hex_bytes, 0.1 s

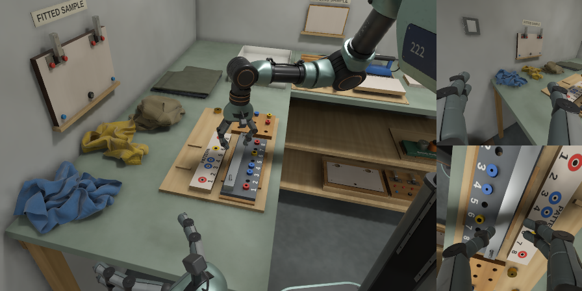R 72 555 759, 0 100 0, -99 0 -17, 47, tips 0 -32 145, 12 31 147, -12 31 147. L -98 406 276, -71 7 70, 70 5 71, 126, tips 0 75 145, 12 -74 147, -12 -74 147. Base. Camera 635, 2 60 80, 100 -3 0

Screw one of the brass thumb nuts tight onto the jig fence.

6D97B88038018025CEA07800800800800800800800800800800800800800800800000800800800800800800800800800800800800
